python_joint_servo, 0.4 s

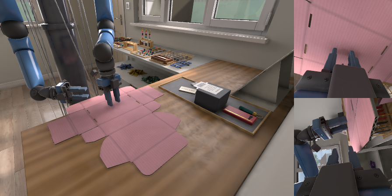R joints 4 -22 61 118 -70 -57, 288 -46 803, 62 78 1, 0 1 -100, 30. L joints -30 2 85 -4 -82 41, 424 38 787, 12 2 -99, 19 -98 1, 34. Torso joints 759. Base. Camera 964 -205 1158, -66 54 -53, 64 77 0
right.servo_j([0.074, -0.383, 1.058, 2.066, -1.216, -0.987])
right.gripper.move(0.030)
left.servo_j([-0.518, 0.037, 1.483, -0.075, -1.424, 0.720])
left.gripper.move(0.034)
torso.move(0.759)
base.move(0.000, 0.000, 0.000)

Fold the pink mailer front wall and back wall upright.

right.servo_j([0.063, -0.381, 1.056, 2.074, -1.211, -0.991])
left.servo_j([-0.417, 0.178, 1.317, -0.064, -1.438, 1.089])
left.gripper.move(0.031)
